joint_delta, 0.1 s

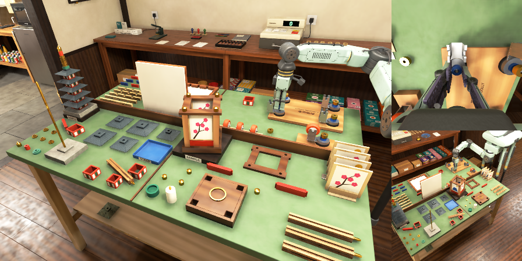R joints 91 101 -80 108 104 -96 28, 606 -266 71, 0 0 -100, -14 -99 0, 21. Torso joints 595. Base. Camera 615 829 642, 30 -77 -56, -94 -33 -5

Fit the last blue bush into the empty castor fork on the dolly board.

R501498486504494513500493 B500500500
